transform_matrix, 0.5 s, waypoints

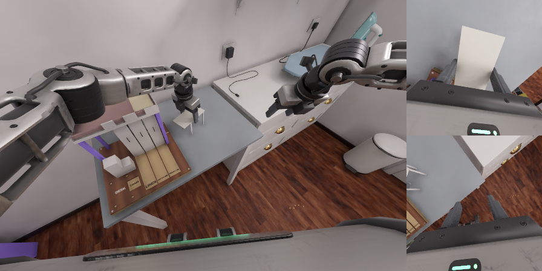R 426 -291 220, 34 0 -94, 1 -100 0, 60. L 564 19 91, 7 -6 -100, -69 -73 0, 71. Base. Head -5 53. Camera 114 -7 539, 60 -5 -80, -9 -100 0
right matrix: 0.939 0.009 0.343 0.426 0.009 -1.000 0.002 -0.291 0.343 0.001 -0.939 0.220; gripper: 0.060
left matrix: 0.724 -0.687 0.065 0.564 -0.684 -0.727 -0.059 0.019 0.088 -0.002 -0.996 0.091; gripper: 0.071
base: 0.000 0.000 0.000
head: -0.088 0.926

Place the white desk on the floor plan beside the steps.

left matrix: 0.652 -0.756 0.060 0.532 -0.753 -0.654 -0.065 0.005 0.088 -0.002 -0.996 0.118; gripper: 0.061
head: -0.086 0.925
